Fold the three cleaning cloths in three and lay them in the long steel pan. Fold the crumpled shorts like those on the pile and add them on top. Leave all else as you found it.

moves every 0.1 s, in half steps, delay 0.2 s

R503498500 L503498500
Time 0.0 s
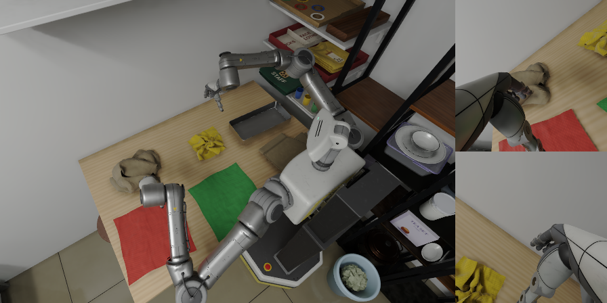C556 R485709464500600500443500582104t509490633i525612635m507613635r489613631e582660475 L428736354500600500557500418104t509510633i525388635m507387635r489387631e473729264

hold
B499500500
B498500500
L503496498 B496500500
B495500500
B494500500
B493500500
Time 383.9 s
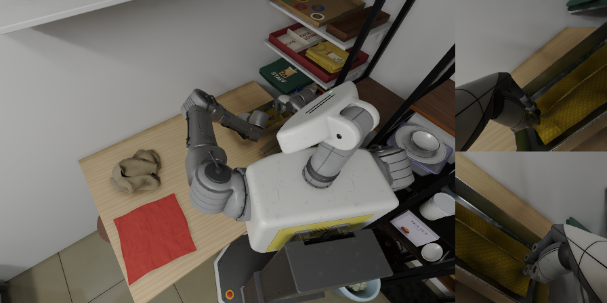C556 R579757494497600504445495583000t517543635i526553635m506552636r489551631e629708391 L528756462497600504550505414000t517458636i525446636m507446637r489449631e475657403

R488508514t502519493 L488510514t502479492
R487506517t502519493 L488508514t502479492
R487506517t502519493 L488506511t502479492
R486504515t502519493 L490504510t502479493
R488502511t502519493 L492504509t502479493
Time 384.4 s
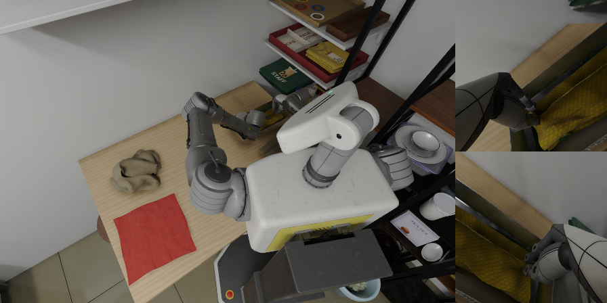C556 R576760499497600504445495583000t517543635i526553635m507552636r489551631e624705395 L525760466497600504550505414000t517459636i525446636m507446637r489449631e476660403

R492500509t502519493 L493502508t502479493
R493498508t502519493 L494500505t502479492
Rt502519493 Lt502479492
R499498498t502519493 Lt502479492
Rt502519493 Lt502479492
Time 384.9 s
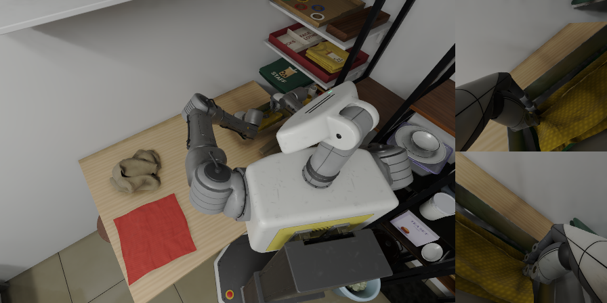C556 R573761503497600504445495583000t517543635i526553635m507552636r489551631e619703398 L523761469497600504550505414000t517458636i525446636m507446637r489449631e476661402

Rt502519493 Lt502479493
Rt502519493 Lt502479493
R499498498499500498500t502519493 L499500498499500498500t502479493
R497498500496500498500t502519493 L498500501496500498500t502479492
R496498501495500496500t502519493 L497500502496500498500t502479492
R496498501495500496500t502519493 L497498502495500496500t502479492
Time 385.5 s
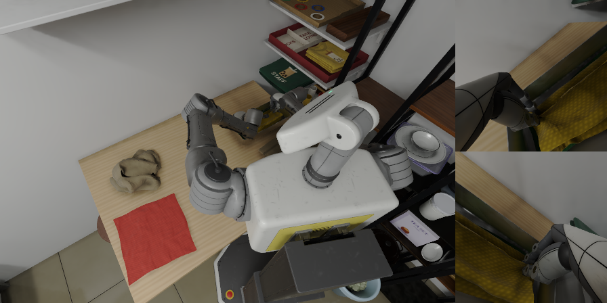C556 R573761503498600504445496583000t517543635i526553635m507552636r489551631e619702399 L523761469498600504550504414000t517458636i525446636m507446637r489449631e475661402

R497498500495500496500t502519493 L497500502494500495500t502479492e507496502
R497496500495500496500t502519493 L497498502495500496500t502479492
R497496500495500496500t502519493 L498498501496500498500t502479493
R497498500t502519493 L499498498496500498500t502479493
R499498498499500498500t502519493 L499498498t502479493
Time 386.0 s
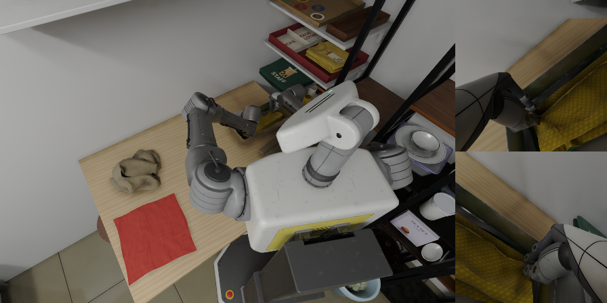C556 R572761504500600499445501584000t517543635i526553635m507552636r489551631e616699402 L522761470501600499550499414000t517459635i525446636m507446637r489449631e476660403

Rt502519493 Lt502479492
Rt502519493 Lt502479492
Rt502519493 Lt502479492
Rt502519493 Lt502479492
Rt502519493 Lt502479493
Rt502516494i497493497m500496497r500502501 Lt502482493i498509496m499506496r500498500
Rt500505497i498502499m500504498r500508501 Lt501493497i499500499m500498498r500492501
Rt499495499i500510500m500511499r500510500 Lt499504499i500490500m500488500r500489500
Rt499492500i500513501m500513500r500515501 Lt499507499i500486501m500487500r500486501
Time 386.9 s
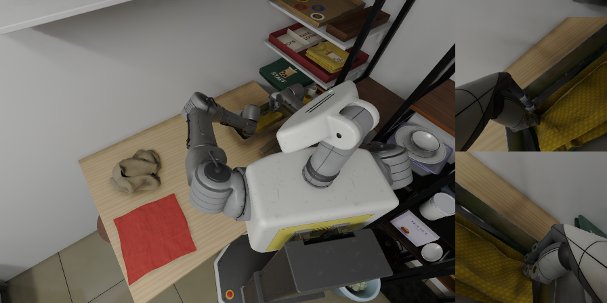C556 R572762504501600498445503584000t517543635i526553635m507552636r489551631e615698403 L522761470501600497550497414000t517458636i525446636m507446637r489449631e476660403

Rt499491500i500513499m500511501r500509500 Lt498509500i500488500m500490499r500491500
Rt499495500i500508499m500505500 Lt499505500i500495500m500497499
Ri500502500r500501499
Li500501500
hold
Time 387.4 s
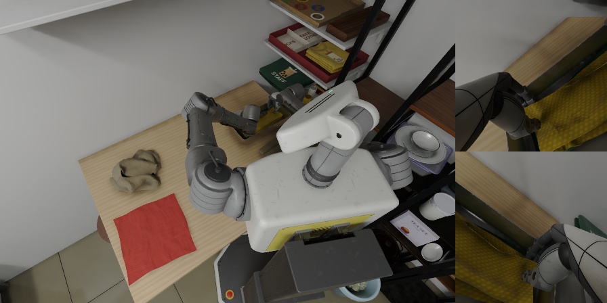C556 R572762504501600498445503584017t516534634i525567635m507566635r489566632e615698403 L522761470501600497550497414017t516466634i525432636m506433635r488433632e476660403

hold
Rm500500501
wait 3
R499496498503500500500 L497498500503500500500
R497496500504500502500 L497496500505500504500
R497494500508502504500 L496494501508500504500
R497492500509500506500 L496492501511500504500
R497492500510500507500 L494492502512500506500
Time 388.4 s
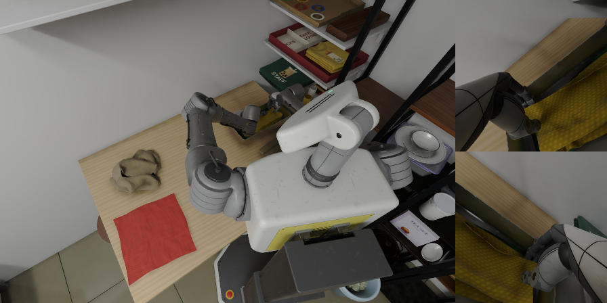C556 R572762504501600499445501584017t516534634i525567636m507567636r489567631e615698402 L522761471500600499550499414017t516466634i525433636m507433636r488433632e476660403

R496492501512500506500 L497492502512500506500
R496490501512500506500 L497492502512500506500
R497490502510500507500 L495492504512500506500
R497488502510500507500 L494492502509500506500
R497488502509500506500 L494490502508500504500
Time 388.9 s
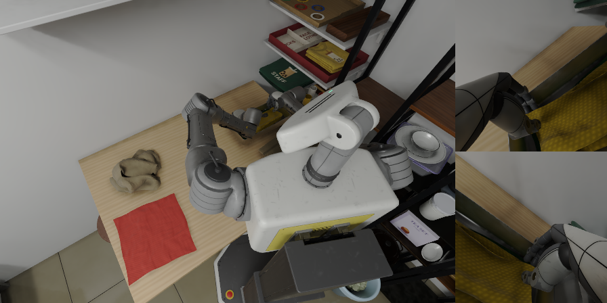C556 R571760506495600508446491583017t516534634i525567636m507566636r489567631e618702399 L521760472495599509550510414017t516466634i525433636m507433636r488433632e476661402

R496488501506500505500 L495488504506500505500
R496488501505500504500 L495488504505500504500
R496488501504500502500m500501500 L497488502504500502500
R497486500504500502500 L496488501504500502500
R496486501504500502500 L497488502504500502500
